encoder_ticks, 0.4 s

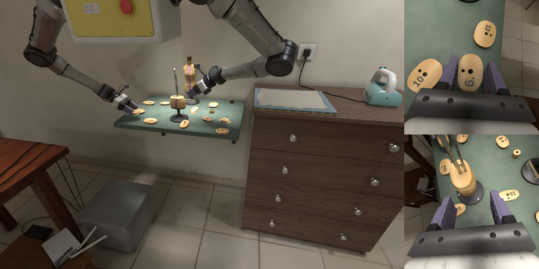R joints 28 48 -74 110 79 -26 134, 356 -90 984, 12 81 -57, 99 -15 0, 62. L joints 15 58 -69 90 132 -35 64, 297 263 879, 5 -81 -59, -100 -6 0, 47. Torso joints 573. Base. Camera -642 -407 1340, 83 23 -51, 25 -97 -3
2368,2596,1208,3296,2952,1755,3570,62,2216,2708,1258,3068,3556,1652,2779,47,573,0,0,2048

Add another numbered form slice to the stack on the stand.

2368,2596,1208,3296,2952,1755,3570,62,2278,2823,1209,3298,3456,1735,2969,44,573,0,0,2048
